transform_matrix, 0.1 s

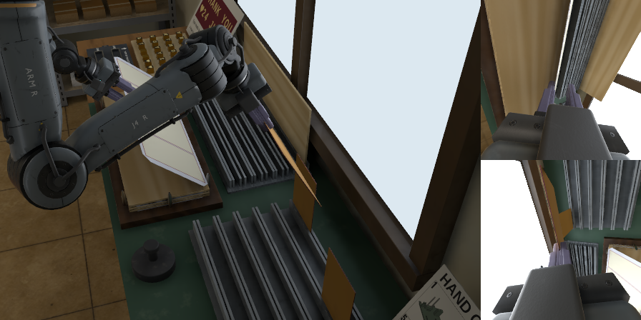R 431 -186 361, 50 0 -87, -87 0 -50, 1. L 212 249 191, 71 0 -71, 71 1 71, 25. Base. Camera 109 -1049 1021, 23 74 -64, 95 -30 0
right matrix: 0.004 -0.868 0.497 0.431 -1.000 -0.002 0.004 -0.186 -0.002 -0.497 -0.868 0.361; gripper: 0.001
left matrix: -0.006 0.706 0.708 0.212 1.000 0.008 0.001 0.249 -0.005 0.708 -0.706 0.191; gripper: 0.025
base: 0.000 0.000 0.000

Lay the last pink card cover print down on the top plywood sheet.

right matrix: 0.004 -0.867 0.498 0.431 -1.000 -0.002 0.004 -0.186 -0.002 -0.498 -0.867 0.361; gripper: 0.000
left matrix: -0.007 0.706 0.708 0.212 1.000 0.009 0.001 0.248 -0.006 0.708 -0.706 0.191; gripper: 0.030
